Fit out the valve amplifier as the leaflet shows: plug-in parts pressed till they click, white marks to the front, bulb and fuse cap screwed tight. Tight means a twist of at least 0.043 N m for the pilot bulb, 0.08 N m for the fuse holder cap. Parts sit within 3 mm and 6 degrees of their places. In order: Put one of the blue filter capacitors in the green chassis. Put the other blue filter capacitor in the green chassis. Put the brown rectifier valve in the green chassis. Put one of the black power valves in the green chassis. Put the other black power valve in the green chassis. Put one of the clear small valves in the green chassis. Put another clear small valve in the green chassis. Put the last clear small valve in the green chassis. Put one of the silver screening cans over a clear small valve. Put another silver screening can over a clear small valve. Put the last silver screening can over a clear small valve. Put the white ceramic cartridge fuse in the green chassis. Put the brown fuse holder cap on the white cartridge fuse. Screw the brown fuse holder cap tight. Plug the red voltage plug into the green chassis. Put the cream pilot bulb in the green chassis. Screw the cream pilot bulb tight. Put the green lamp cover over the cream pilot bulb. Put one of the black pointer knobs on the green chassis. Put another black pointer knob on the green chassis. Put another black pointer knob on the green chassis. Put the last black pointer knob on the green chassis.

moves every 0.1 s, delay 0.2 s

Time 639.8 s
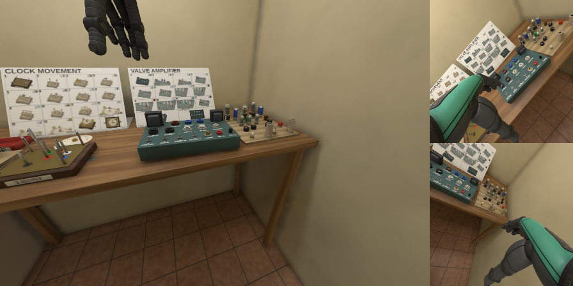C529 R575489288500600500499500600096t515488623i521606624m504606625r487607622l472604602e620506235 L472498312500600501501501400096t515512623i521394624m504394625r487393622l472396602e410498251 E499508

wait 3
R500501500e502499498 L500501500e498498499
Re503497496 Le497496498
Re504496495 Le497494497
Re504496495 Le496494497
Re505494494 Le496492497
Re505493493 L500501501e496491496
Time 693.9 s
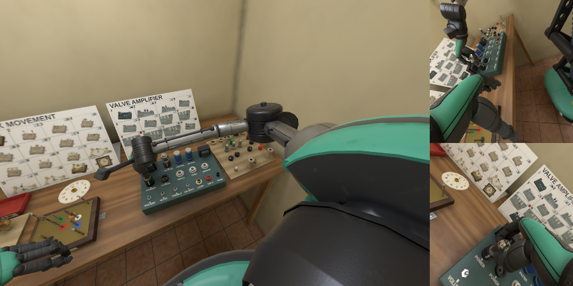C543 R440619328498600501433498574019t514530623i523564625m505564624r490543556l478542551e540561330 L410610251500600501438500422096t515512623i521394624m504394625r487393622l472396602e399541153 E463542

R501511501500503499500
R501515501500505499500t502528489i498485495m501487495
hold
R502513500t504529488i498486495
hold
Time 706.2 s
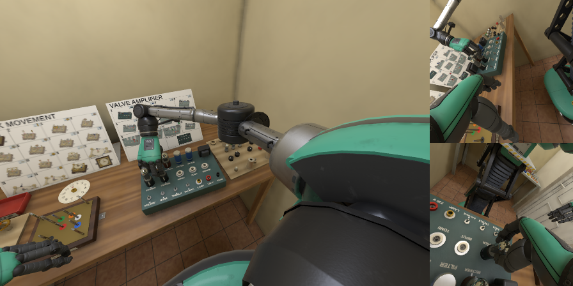C543 R454619334500600499517499402019t512529624i523563625m505564625r490543556l478542551e519557325 L411610251500600501438500422096t515512623i521394624m504394625r487393622l472396602e399541153 E463542

R501514501
Rm500487495
hold
hold
R500504500
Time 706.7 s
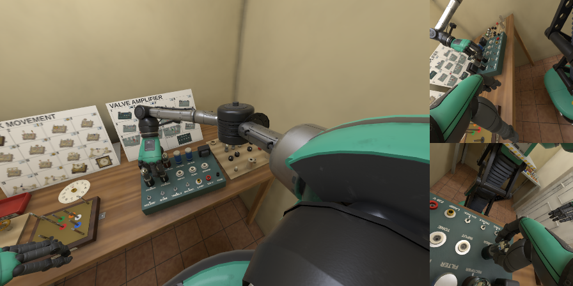C543 R454620334500600499517499402019t514529624i524562625m506564624r490543556l478542551e519558325 L410610251500600501438500422096t515512623i521394624m504394625r487393622l472396602e399541153 E463542

R500499500
R500498500
hold
Rt503518494i498492497m500490496r500501499l500500499
R500499500t503517495i498492498m500491497
Rt502513496i499494498m500493497
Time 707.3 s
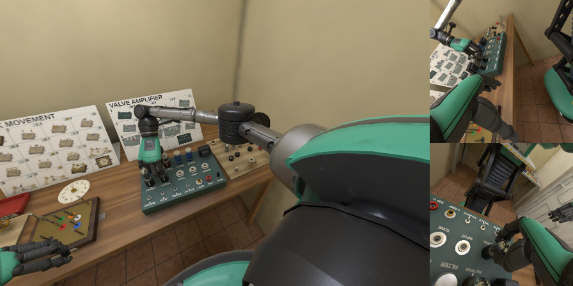C544 R454620334500600499517499402019t514529624i524563625m506564625r490543556l478542551e520558325 L411610251500600501438500422096t515512623i521394624m504394625r487393622l472396602e399541153 E463542

R500500500t501505499i500498499m500497499r500499500l500500501
R500501500t500499500i501500500m500501500r500499501
Ri500501500
Rt500499500i500502500m500502500
Rt500498500m500502500
Rt500495500i500505500m500505500r500500501l501500501
Rt501496500i499505500r500500503l500500503
Rr500499503l501498504
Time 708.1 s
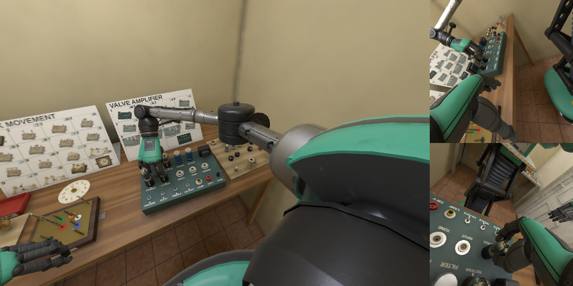C544 R454620334500600499517499401025t514526624i524566625m506567625r490542556l478542551e519558325 L411610251500600501438500422096t515512623i521394624m504394625r487393622l472396602e399541153 E463542

R500494500500501500500i500502500r500497504l500499503
R500484500500502500500r500498504l501498504
R503473502500505500500r500499504
R508465505500511500500r500500502l501499503
R518467512499519500500r500500502
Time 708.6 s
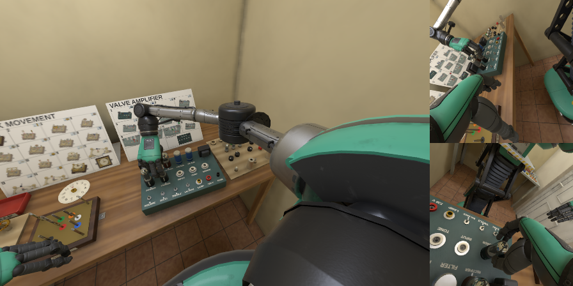C544 R454617334500600499516499401034t515522624i524571625m506571625r490540562l478540556e520557326 L411610251500600501438500422096t515512623i521394624m504394625r487393622l472396602e399541153 E463542

R531475521499527500500r500500502e551491515
R541488529499533500500e563494512
R546500532500536500500
R548509533500537500500
R547511533500537500500
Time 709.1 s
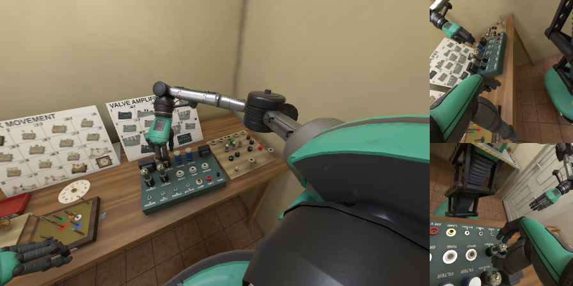C544 R466604342500600500478499402034t515522624i524571625m506571625r490540565l479539559e541553332 L411610251500600501438501422096t515512623i521394624m504394625r487393622l472396602e399541153 E463542

R547513533500538500500
R547513533500538500500e554494485
R547513534500537500500e548492483
R547513534500537500500e543490482
R547514533500537500500e539489481
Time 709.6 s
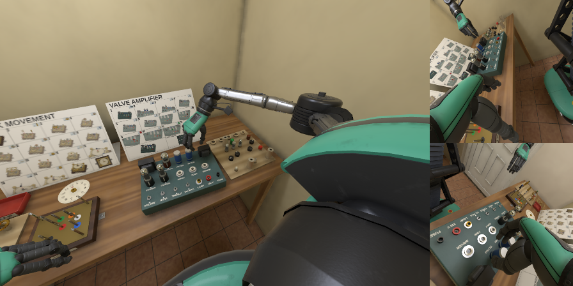C544 R490609359500600500421500438034t515522624i524571625m506571625r490540566l479539559e573552328 L411609251500600501438500422096t515512623i521394624m504394625r487393622l472396602e399541153 E463542

R547513533500537500500
R547512533500537500500
R547513533500538500500
R547513533501537499500
R546513532500536499500
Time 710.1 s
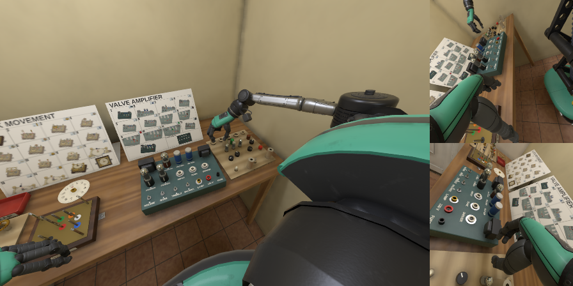C544 R515616377500600500400500501034t515522624i524571625m506571625r490540566l479539559e592547319 L411609251500600501438500422096t515512623i521394624m504394625r487393622l472396602e399541153 E463542

R542514530500531500500
R537515527501524500500
R530518521501515499500
R521520515500508499500
R512517509
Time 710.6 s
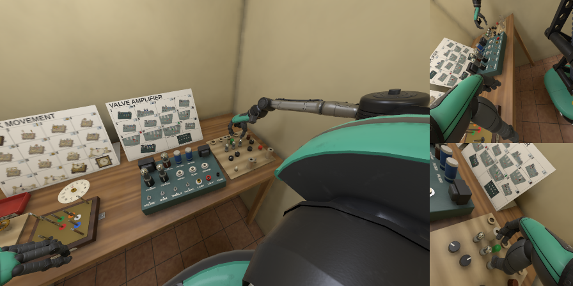C544 R538623392500600500417500556034t515522624i524571625m506571625r490540566l479539559e598545314 L411609251500600501438500422096t515512623i521394624m504394625r487393622l472396602e399541153 E463542

hold
hold
hold
R500500500
hold
